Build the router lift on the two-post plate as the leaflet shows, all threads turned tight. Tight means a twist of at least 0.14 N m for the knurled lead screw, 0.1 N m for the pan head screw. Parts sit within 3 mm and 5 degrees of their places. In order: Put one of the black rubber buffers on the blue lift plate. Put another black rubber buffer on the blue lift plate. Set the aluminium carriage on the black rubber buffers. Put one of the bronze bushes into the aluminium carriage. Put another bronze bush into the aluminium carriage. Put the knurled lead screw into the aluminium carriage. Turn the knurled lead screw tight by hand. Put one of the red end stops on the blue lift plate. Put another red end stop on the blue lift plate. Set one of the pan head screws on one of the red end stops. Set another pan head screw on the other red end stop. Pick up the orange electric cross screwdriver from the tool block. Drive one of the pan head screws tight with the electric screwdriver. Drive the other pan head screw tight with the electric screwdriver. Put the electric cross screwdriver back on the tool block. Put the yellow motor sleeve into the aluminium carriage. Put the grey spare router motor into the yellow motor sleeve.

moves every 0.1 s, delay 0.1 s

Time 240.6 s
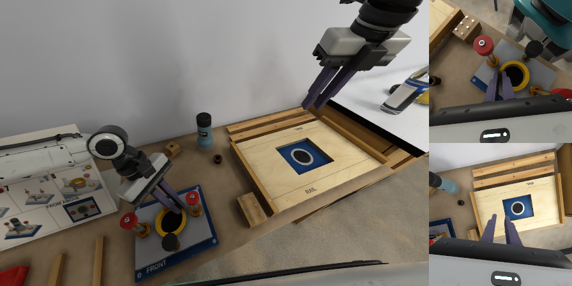C547 R568559334499598521600500501024e622515272 L475617286542589480457500410010e381550263 E494547

L500501500
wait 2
R500500500500500500540 L500501500500500500513
R500500500500500500540
R500500500500500500540
R500500500500500500540
R500500500500500500540
R500500500500500500531
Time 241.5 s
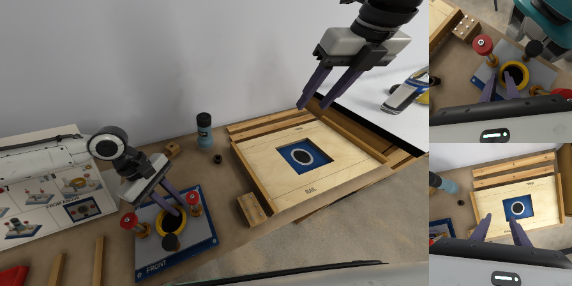C547 R568559334499598521600500501064e622515272 L475617286542589480457500410023e381550263 E494547

hold
hold
R496501502 L500496500
R490502505 L500488500
R478504508500499500500 L500474500
R465507512501499500500 L499460500
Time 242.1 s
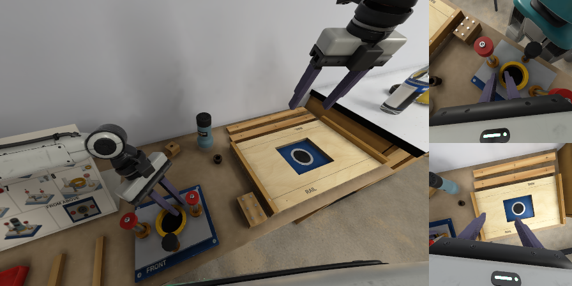C547 R565559335499598521600500501084e619514275 L475614286542589480457500410023e380548263 E494547

R456509516501499500500 L496455502500496500500e496478497
R452509518501498500500 L490459507500489501500
R451509518e466492525 L484466511500482502500
R451509517502498501500e464493523 L480474513500477502500
R451509517 L477479515500475503500
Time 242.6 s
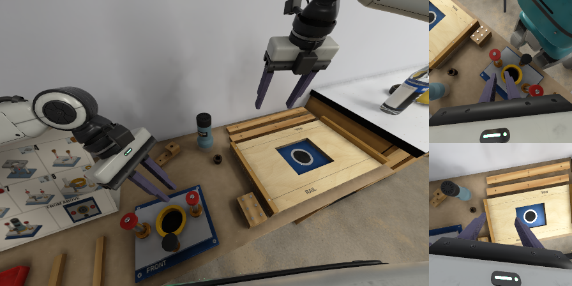C547 R541564344499598522600500504084e601510289 L469593289543590490477500403023e375538256 E494547

R451509518502498500500 L476480515500474503500
R451509518 L476481515500474503500
R451509518501498501500 L476481515500475503500
R451509518502498501500e454502513 L476480515499475504500
R452509518502498500500e451502510 L475480515499474503500
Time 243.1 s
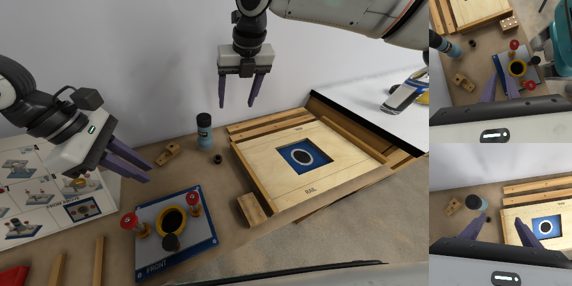C547 R516569353498597523600500507084e581511299 L457583297539592508521500402023e371534248 E494547

R453511517e452506507 L474481514499474503500
R456515516502498501500 L474481514498474503500
R468517513 L475480514498474503500
R484517507 L476480513498474503500
R495513503 L475480513498474502500e502488500
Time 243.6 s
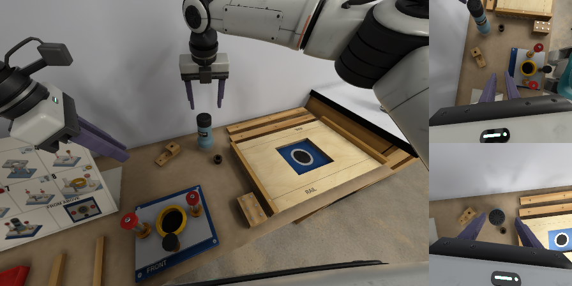C547 R492577362498597525599500510084e555517303 L442571305524594523569500427023e370529244 E494547

L475481513497475502500e503487502
L474481512497475502500
L474481512497474502500
L474485512497473502500
L474491512497473501500
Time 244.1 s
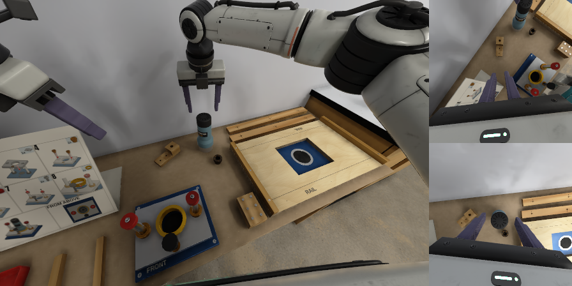C547 R491579362497597526599500510084e555518303 L429561311511596526593499464023e371524246 E494547

L474497512497473501500
L474500512497474501500
L479501509497478500500
L486501506498485500500
L492500503500492500500
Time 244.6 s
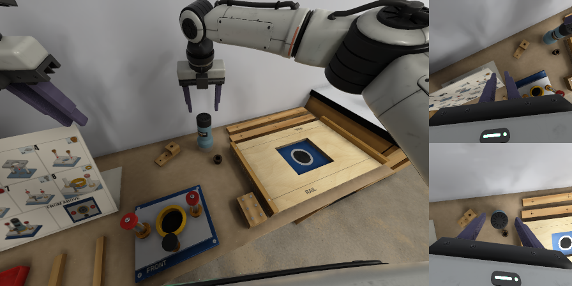C547 R491579362497597526599500510084e555518303 L415559318498598521599499515023e374522249 E494547

L497500501
hold
L500500501500500501500
hold
L500500500
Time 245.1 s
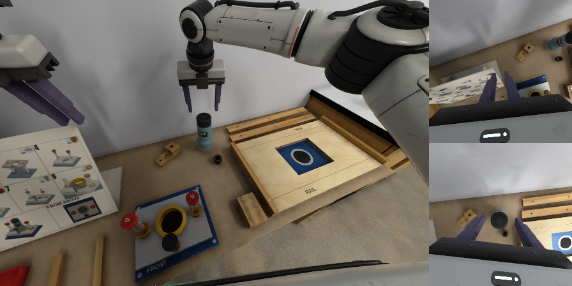C547 R491579362497597526599500510084e555518303 L414559318496598521598500519023e374522250 E494547

hold
hold
hold
R500506499
R500513498
R500523499
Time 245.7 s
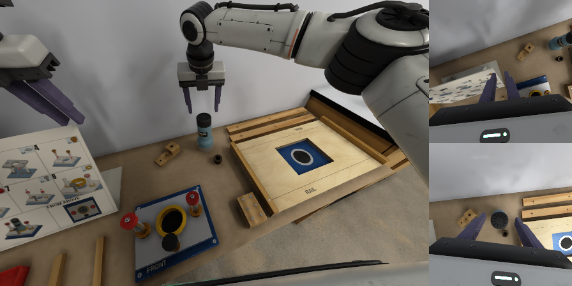C547 R491582362497597526599500510084e556519303 L414559318496598521598500519023e374522250 E494547

R499530500
R499534499
R500532499e500512503
R500525500 Le500497498
R500516500
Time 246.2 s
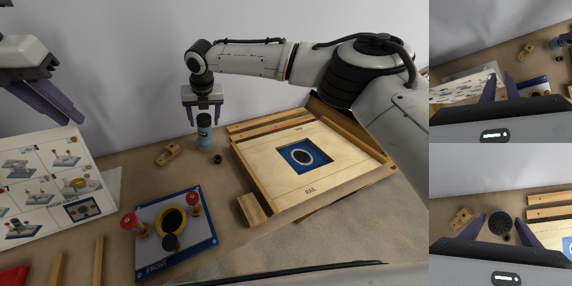C547 R491597362497597526599500510084e557525305 L414559318496598521598500519023e374521250 E494547

R500508500
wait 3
R500500500500500500460
R500500500500500500460
R500500500500500500460
hold
R500500500500500500460
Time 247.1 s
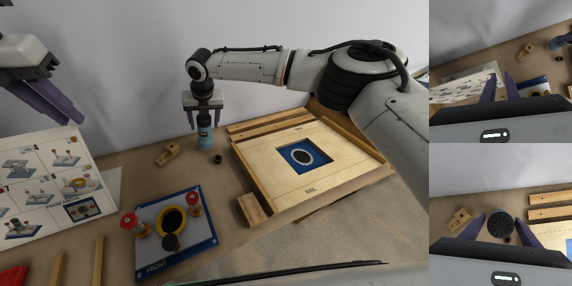C547 R491600362497597526599500510063e557527305 L414559318496598521598500519023e374521249 E494547

R500500500500500500460
R500500500500500500490
R500500500500500500490
R500496500500500500490
R500489500
R500475499
R499456497500499500500
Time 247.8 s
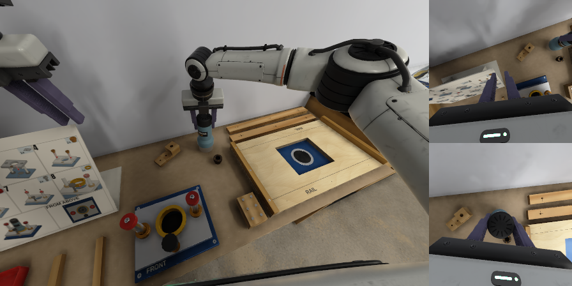C547 R491599361498597525599500510058e557526305 L414559318496598521598500519023e374520249 E494547

R495448487501495500500
R491458472501490500500e510474494
R489470461500486500500e514480495
R489476457500485500500e515484495
R488478456500485501500e511485495
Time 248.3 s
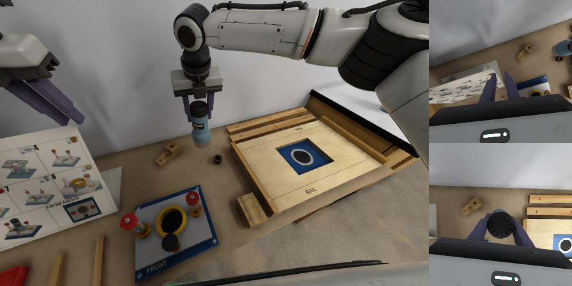C547 R487580349494597525596499527058e560516303 L414559318496598521598500519023e374521249 E494547

R487478455500484500500e508486495
R487478455500484500500e505487495
R487478456500484500500e503488495
R488479456500484500500e501489495
R488478456500484500500e499488495
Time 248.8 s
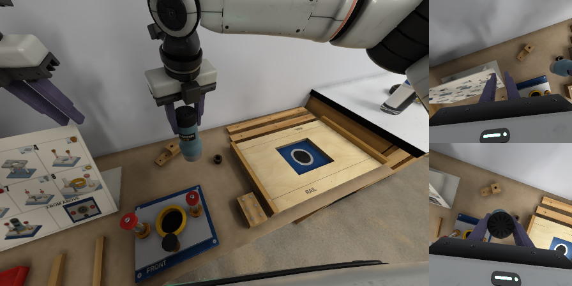C547 R480570325487597522584499554058e564509300 L414559318496598521598500519023e374521249 E494547

R488478455499485500500e497488495
R487479455500485500500e495489495
R487480455500484501500e493489494
R488480455500484501500e492489494
R488486456500484500500e489491495
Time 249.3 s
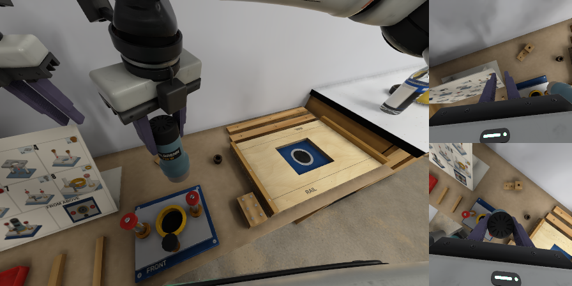C547 R473559298480597516562500579058e561502297 L414559318496598521598500519023e374521249 E494547

R488497456500484500500e487496497
R490513461500486500500e488503501
R493530472500490500500e490510505
R496541482499494500500e491515507
R498544490499497500500e491518507
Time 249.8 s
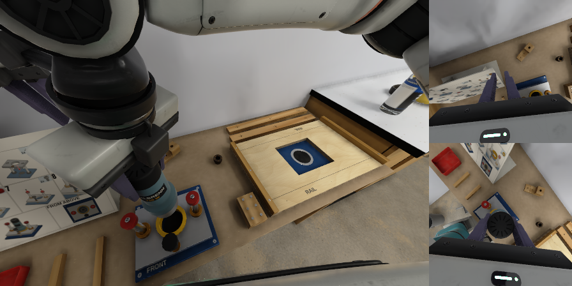C547 R468569281477596512543499590058e555504297 L414559318496598521598500519023e374521249 E494547

R500537494499498499500e493515506
R501524497e496510504
R501510500500500500500e499506502
R501502500e500501500
Re500498499
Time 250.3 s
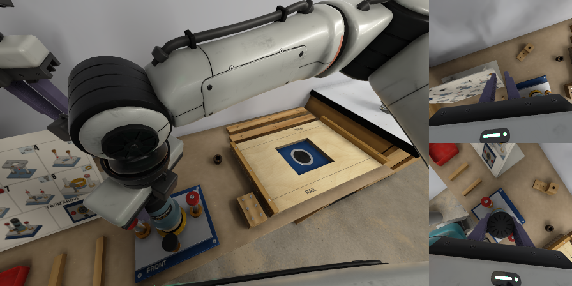C547 R468585279477597511541500591058e552511300 L414559318496598521598500519023e374521249 E494547

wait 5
R500496499
hold
R501498499
R501500499
R501502499
R500501499
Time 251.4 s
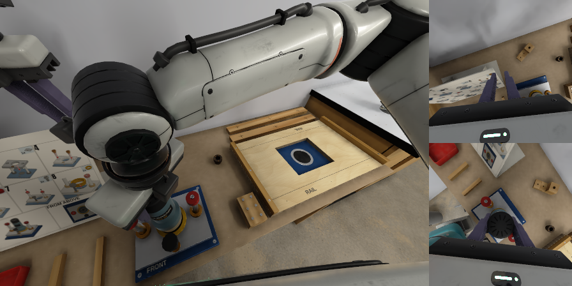C547 R468586278477597511541500591058e552512301 L414559318496598521598500519023e374521249 E494547

R501501499
R501501500
R501502500
R500501499
R500501499
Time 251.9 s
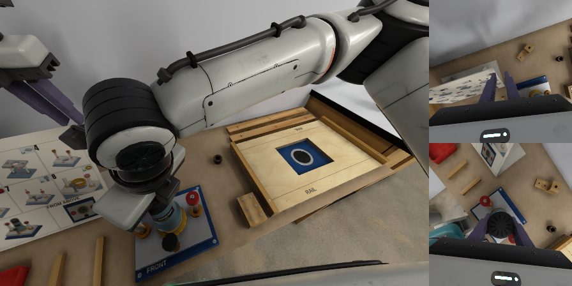C547 R468588279477597511541500591058e552513301 L414559318496598521598500519023e374521249 E494547

R500501499
R501501500
R501501499
R501501499
R500502499
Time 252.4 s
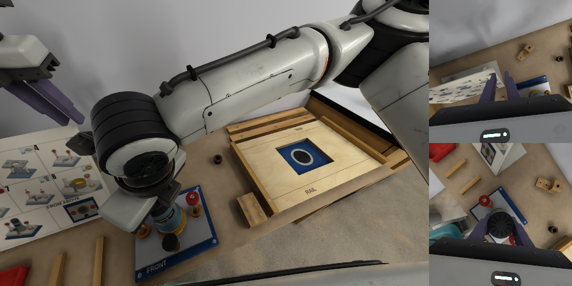C547 R468592278477597511541500591058e551515301 L414559318496598521598500519023e374521249 E494547

R500502500
R501501500
R501501499
R501501499
R500501499
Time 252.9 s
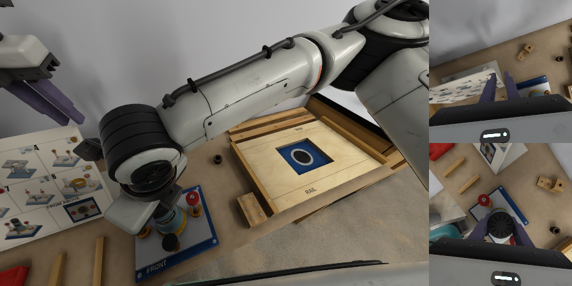C547 R468595278477597511541500591058e551516302 L414559318496598521598500519023e374521249 E494547

R500501500
R500501500
R501501500
R501502500
hold
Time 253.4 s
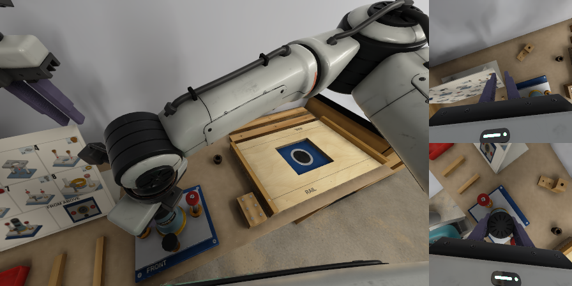C547 R467596279476597511541500591058e551517302 L414559318496598521598500519023e374521249 E494547

hold
R500496500500500500500
hold
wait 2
R500500500500500500518
hold
